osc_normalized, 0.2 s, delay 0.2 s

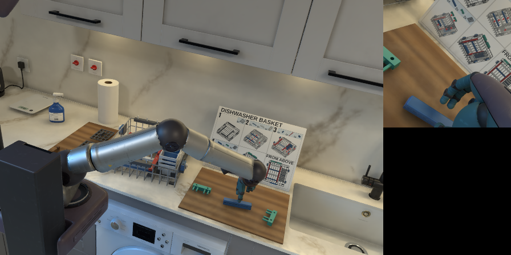R 447 -518 62, 0 1 -100, 99 17 0, 30, tips 15 24 124, 24 69 125, 7 69 125, -10 40 66, -21 39 60. Base. Camera -634 -571 900, 85 23 -47, 33 -94 13

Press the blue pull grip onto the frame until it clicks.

[0.000, 0.000, 0.000, 0.000, 0.000, 0.000, 0.38, 0.000, 0.000, 0.000, 0.000, 0.000, 0.000, 0.000, 0.000, 0.000, 0.000, 0.000, 0.000, 0.000, 0.000, 0.000, 0.000, 0.000, 0.000]
